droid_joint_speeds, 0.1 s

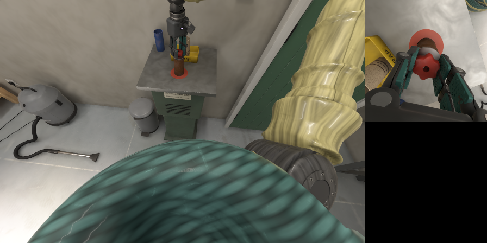R joints 125 49 57 108 110 79 -144, 707 -256 1009, 0 0 -100, -24 97 0, 37. Torso joints 580. Base. Head -23 60. Camera 111 -27 1411, 46 -19 -87, -39 -92 0

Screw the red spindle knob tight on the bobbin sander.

[0.11, -0.06, -0.16, 0.00, 0.06, -0.08, 1.46, 0.76, 0.001, 0.000, 0.000, 0.00, 0.00, 0.00]
